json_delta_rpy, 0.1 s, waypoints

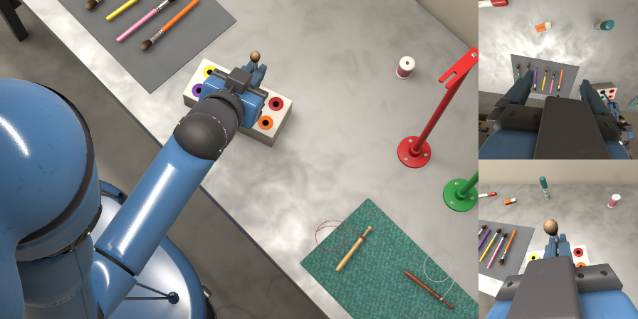R 475 -95 141, 77 28 -57, 34 -94 0, 8. L 617 166 250, 0 0 -100, 0 -100 0, 94. Camera 84 -489 1357, 21 23 -95, 73 -68 -1

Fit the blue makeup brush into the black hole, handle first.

{"right": {"position": {"x": -0.2, "y": 0.5, "z": 0.1}, "rotation": {"roll": -0.1, "pitch": 0.1, "yaw": -0.2}, "grip": 0.00}, "left": {"position": {"x": -0.3, "y": 0.1, "z": 0.3}}}
